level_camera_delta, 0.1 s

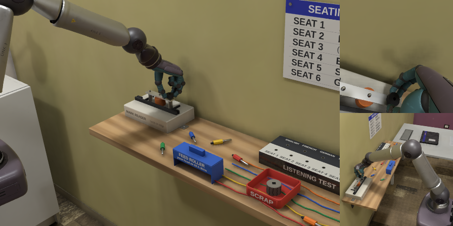R -47 602 1332, -1 100 0, 87 1 49, 19, tips 16 29 124, 24 63 125, 6 63 125, -10 42 56, -22 42 51. Base. Camera 701, -3 45 89, 100 8 0

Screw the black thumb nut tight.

R501499500498557499485t501513497i499493498m500492498r500500500l500500500 B500500500
